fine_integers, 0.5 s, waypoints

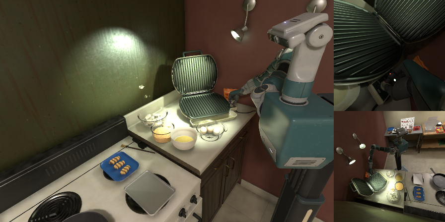R 53 -707 57, 13 -6 -99, 68 -72 13, 0, tips 14 39 123, 17 55 125, 6 45 63, -10 43 56, -22 41 51. Base. Camera 394 557 714, 11 -87 -49, -99 -9 -7
5318,-70729,5734,28205,11209,1562,0,1430,3944,12289,1677,5531,12512,635,4503,6316,-995,4294,5612,-2184,4142,5079,0,0,0

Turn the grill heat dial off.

5237,-70927,5837,25329,16895,2053,35,2334,7636,10126,2437,1685,9887,633,4502,6301,-1006,4319,5604,-2146,4143,5072,2,-1,3
